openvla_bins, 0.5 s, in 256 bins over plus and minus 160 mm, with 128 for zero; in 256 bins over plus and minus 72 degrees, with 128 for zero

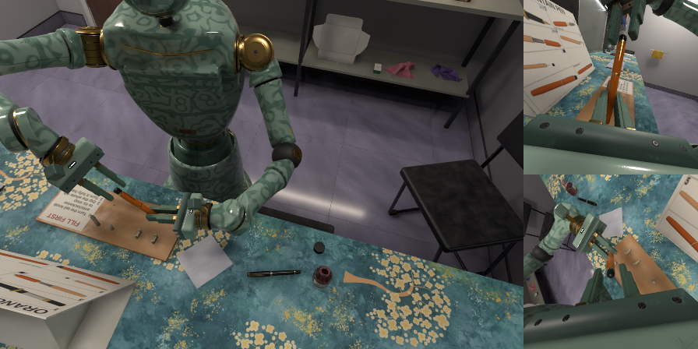R -342 34 723, 56 57 60, -62 77 -15, 30. L -277 100 797, -99 -4 11, 10 -77 63, 13. Base. Camera 1563, 3 -61 -79

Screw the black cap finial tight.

117 112 117 121 117 121 107 128 128 128 128 128 128 1 128 128 128
